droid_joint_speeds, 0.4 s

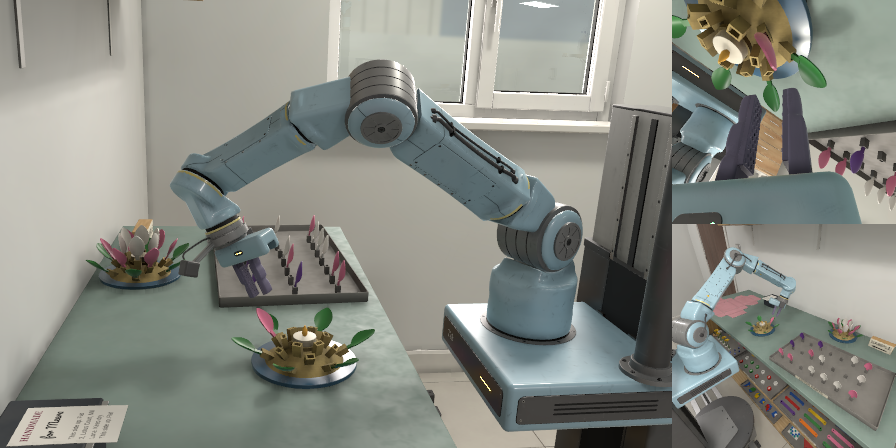R joints -25 53 -47 88 5 102 65, 551 4 108, -44 15 -89, 68 -59 -43, 19. Torso joints 472. Base. Camera 581 1033 508, -15 -95 -27, -99 14 4

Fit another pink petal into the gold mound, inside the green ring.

[0.12, -0.30, -0.13, 0.58, 0.25, -0.82, -0.43, 0.74, 0.000, 0.000, 0.000, 0.000]
